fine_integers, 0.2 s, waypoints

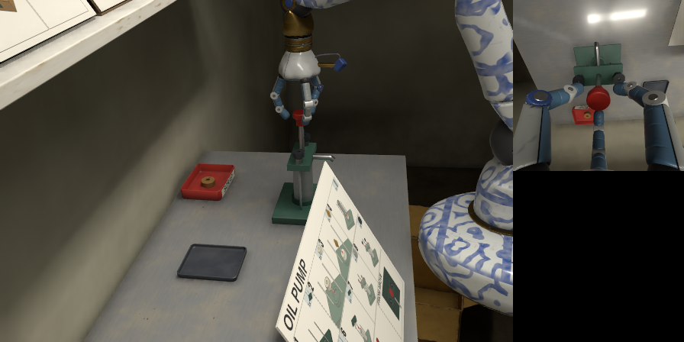R 516 -28 248, 1 0 -100, 40 92 1, 51, tips 0 -33 146, 29 17 146, -29 17 147. Base. Camera 116 1060 721, 38 -80 -47, -92 -40 -8
51573,-2828,24834,6392,30708,78,5075,0,-3323,14597,2859,1690,14629,-2893,1727,14653,0,0,0

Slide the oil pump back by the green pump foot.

51581,-2821,25211,6392,30704,79,5605,0,-3723,14597,3259,1890,14629,-3293,1927,14653,2,-7,-4
